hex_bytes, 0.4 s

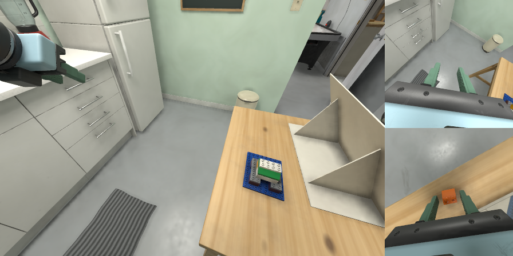R 670 457 283, 24 95 -19, -58 -2 -81, 52. L -290 136 327, -4 67 74, 100 -1 7, 42. Base. Camera 478, 0 67 74, 100 0 0

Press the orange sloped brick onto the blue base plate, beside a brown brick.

7FD800803800800800D018008008008008008009E9800800800
